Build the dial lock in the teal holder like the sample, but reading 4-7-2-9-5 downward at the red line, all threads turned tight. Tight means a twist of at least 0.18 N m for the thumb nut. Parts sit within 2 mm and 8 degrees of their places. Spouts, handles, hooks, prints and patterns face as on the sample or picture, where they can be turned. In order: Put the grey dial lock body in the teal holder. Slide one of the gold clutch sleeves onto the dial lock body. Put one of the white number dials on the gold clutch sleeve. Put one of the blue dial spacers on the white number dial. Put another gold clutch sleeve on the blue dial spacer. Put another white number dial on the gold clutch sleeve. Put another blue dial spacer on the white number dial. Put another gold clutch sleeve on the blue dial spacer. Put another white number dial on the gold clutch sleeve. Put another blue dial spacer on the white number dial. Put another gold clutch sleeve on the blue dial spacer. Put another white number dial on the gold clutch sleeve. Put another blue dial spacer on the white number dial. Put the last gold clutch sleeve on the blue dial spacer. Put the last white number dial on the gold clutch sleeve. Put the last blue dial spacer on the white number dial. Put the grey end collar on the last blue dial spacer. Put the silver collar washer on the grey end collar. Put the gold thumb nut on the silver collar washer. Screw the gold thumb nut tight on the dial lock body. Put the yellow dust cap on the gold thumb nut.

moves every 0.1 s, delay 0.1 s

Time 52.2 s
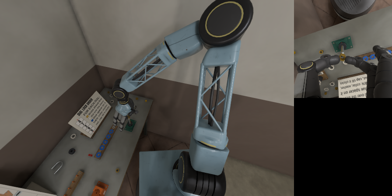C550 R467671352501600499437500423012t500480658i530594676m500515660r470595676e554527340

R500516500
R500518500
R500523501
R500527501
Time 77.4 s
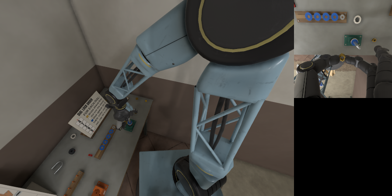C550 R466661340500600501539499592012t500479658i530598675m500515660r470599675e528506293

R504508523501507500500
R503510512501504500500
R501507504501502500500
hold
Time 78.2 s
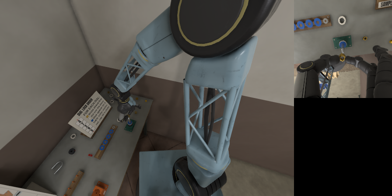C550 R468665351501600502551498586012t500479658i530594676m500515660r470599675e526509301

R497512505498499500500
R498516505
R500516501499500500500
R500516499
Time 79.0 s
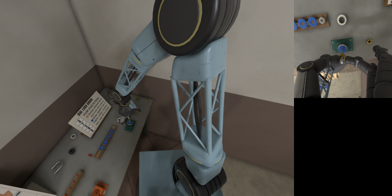C550 R467678353501600499550500587012t500479658i530594676m500515660r470599675e520514311

R500529500
R501524500
R501516500
hold
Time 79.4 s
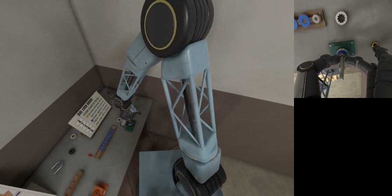C550 R468688353501600499550500587012t500479658i530594676m500515660r470599675e515519318

R500502500
hold
hold
R500500500t500503498m500496498
Rt500500499m500499500
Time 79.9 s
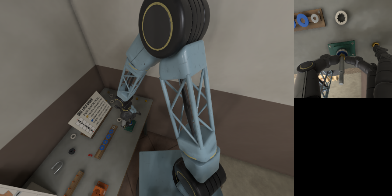C550 R467689353501600499550500587012t500479658i530594676m500515660r470599675e513520319

Rt500499500m500501500
R501497500
R501487500t500498500m500502500
R500474500t500498500m500502500
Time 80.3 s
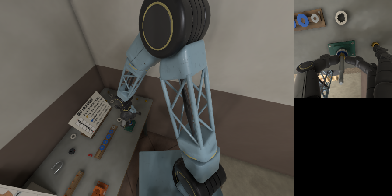C550 R468689353501600499550500587014t500479658i530594676m500515660r470599675e513520319

R500457500t500495500i500502499m500506500r500502499
R497448501500498500500t500492500i500515492m500509500r500513492
R481456509500489500500t500490501i500517491m500512500r500519487e516490485
R463475517500479500500t500490500i500517490m500512500r500519487e499504509
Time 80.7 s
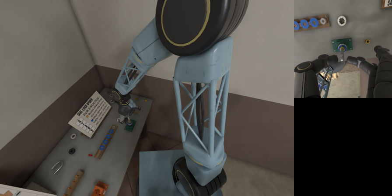C550 R467671353501600500548500588026t500473658i530602673m500522660r470605672e521513309

R452504523500471499500i500516489r500514489e481518532
R452526523501466500500t500497500i500513490r500509493e471528544
R462546518501464500500t500499500i500510492e470534548
R475556512502466501500r500503497e473536545
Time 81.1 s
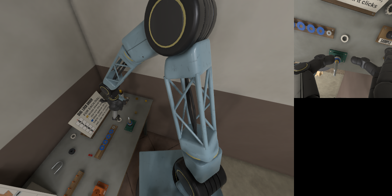C550 R449674362501600501507499600043t500466658i530620660m500532660r470623659e516518318

R487553505502473502500r500501499e478531536
R493543502501480502500i500502499e483524525
R498530501501488501500e488517516
R500520500501494501500e492511509
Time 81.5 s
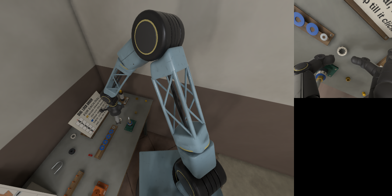C550 R443694365500600502472498596043t500466658i530625657m500532660r470625657e507531334

R500509500e496504503
Ri500501499
R500500500500500500500
hold
hold
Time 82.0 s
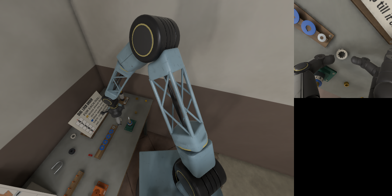C550 R443697365499600503469497595043t500466658i530623658m500532660r470625657e505534336

R500504499500497500500t500503500m500498500
R500508499500494500500t500502499i500501499m500498499
R500510499500494500500t500504499i500499500m500495498r500497503
R500509500t500503500i500501499m500497500r500499500
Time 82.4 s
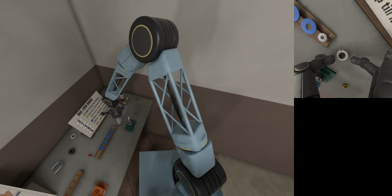C550 R443700364499600502464497593040t500467658i530623659m500531660r470625657e505535337

R500507499t500501500m500498500
R500505500t500503499i500502499m500496499r500498502
Rt500499500i500504496m500500501r500503497
Rt500501500i500502498m500497500r500504497
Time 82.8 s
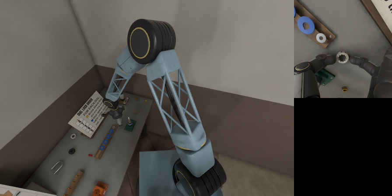C550 R443702364499600502463497593034t500470657i530622660m500527659r470620661e503537338

Rt500500501i500503497m500502501r500505496
Rm500501500
Rt500501500m500499500
Rt500505500m500495500
Rm500495500
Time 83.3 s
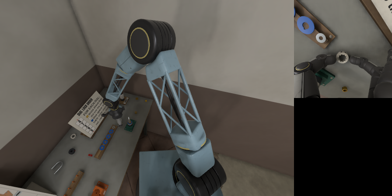C550 R443702364499600503463497593035t500470658i530624657m500527660r470623658e503537338

Rt500505500m500495500
Rt500499500m500499500
Rt500500499i500499502m500496498r500501499
Rt500502498i500494505m500494497r500497502
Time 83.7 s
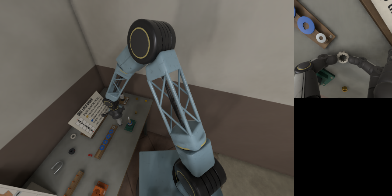C550 R443702364499600503463497593028t500473658i530625657m500524660r470623659e503537338

Rt500504498i500493506m500492497r500493506
R500498500i500490508m500493497r500491507
R500487500500499500500t500505498i500493505m500492497r500493505
R501473500500498500500i500495503r500494504
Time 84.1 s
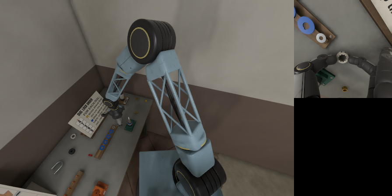C550 R443702364499600502462497593028t500472658i530613667m500523660r470614666e503537338

R504455499500495500500i500498501r500494504
R506443497500491500500i500501499r500493504
R513436494499488500500
R521437491499487499500r500495503
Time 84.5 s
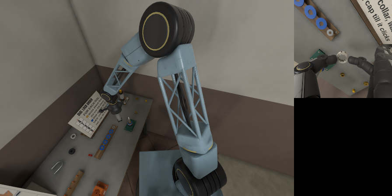C550 R445682364499600503454497589028t500472658i530603673m500523660r470606671e513528332

R534447486499487499500i500505497r500494503
R544460481499487499500e544472462
R546479481499490499500
R540495484499493499500r500496502
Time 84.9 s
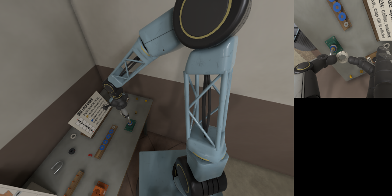C550 R459662357499600503439497579028t500472658i530607671m500523660r470600674e530514316

R525507489499495499500
R513511494
R505508498499499500500r500497501
hold
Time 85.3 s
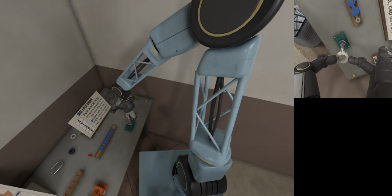C550 R468665353499600502434498575028t500472658i530608670m500523660r470597676e536511310

R500500500
hold
hold
hold
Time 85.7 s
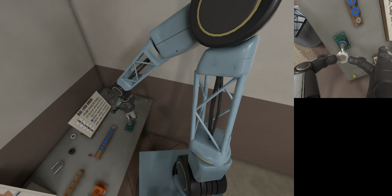C550 R468665353499600501434498575028t500472658i530608670m500523660r470595676e536511311

R498508499499500501500
R496516499
R497522499499500501500
R499523499
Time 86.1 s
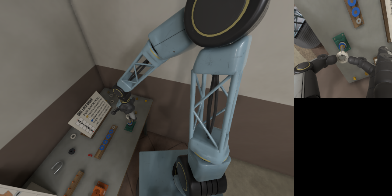C550 R467669353498600500434498575028t500472658i530608670m500523660r470595676e535512314

R500524500
R500523500
R500518500
R501512499
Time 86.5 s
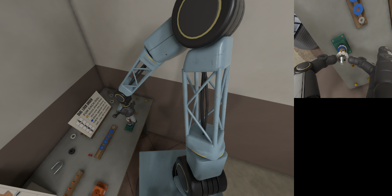C550 R467679353498600500434499575028t500472658i530608670m500523660r470595676e531517321

R501505500
hold
hold
R500500500
R500501500
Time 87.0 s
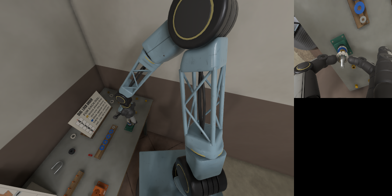C550 R467681353498600500434498575028t500472658i530608670m500523660r470595676e529518323

R500504500
R500508500501500499500
R500511500
R500512499
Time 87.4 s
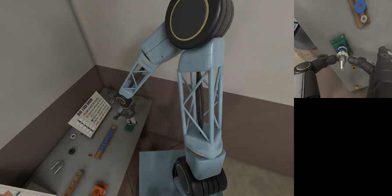C550 R467683353498600501434498575028t500472658i530608670m500523660r470595676e528519324

R500509500
R500507500
R500506500
R501506500500501500500
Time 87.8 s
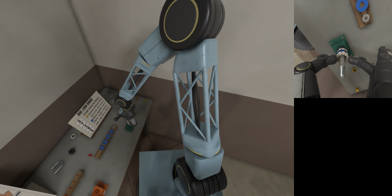C550 R467687353498600501434498575028t500472658i530608670m500523660r470595676e525520326

R500505500
R500504500500502500500
hold
hold
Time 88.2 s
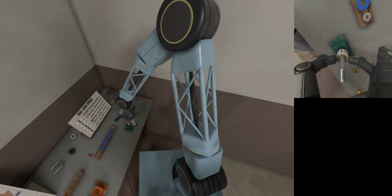C550 R467689353499600501436498576028t500472658i530608670m500523660r470595676e524521327

R500500500
hold
Rt500504498m500494498
R500500500t500501499m500498499
Rt500499500m500501500
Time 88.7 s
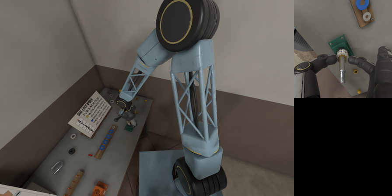C550 R467689353498600501436498577028t500472658i530608670m500523660r470595676e523522327

hold
R500497500t500498500m500502500
R500487500t500497500i500505496m500504500r500510495
R500473500t500494500i500511492m500507500r500519490
